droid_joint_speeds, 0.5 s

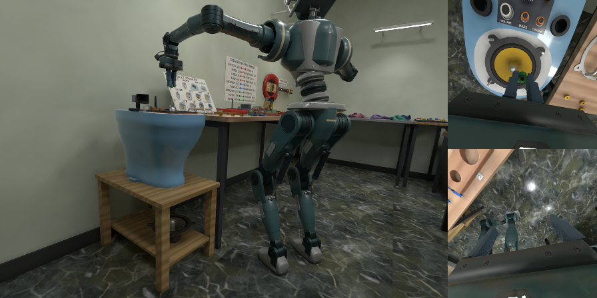R joints 58 66 -38 126 93 -115 55, 347 -298 1023, -1 0 -100, 0 -100 0, 110. L joints 75 103 -81 88 94 -85 13, 283 632 948, 0 0 -100, 48 -88 0, 17. Torso joints 391. Base. Camera -893 878 846, 89 -42 -18, -42 -91 5

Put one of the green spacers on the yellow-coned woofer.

[0.00, 0.00, 0.00, 0.00, 0.00, 0.00, 0.00, 0.00, -0.09, -0.27, -0.04, -0.96, 0.09, 0.08, -0.71, 1.00, 0.000, 0.000, 0.000, 0.000]
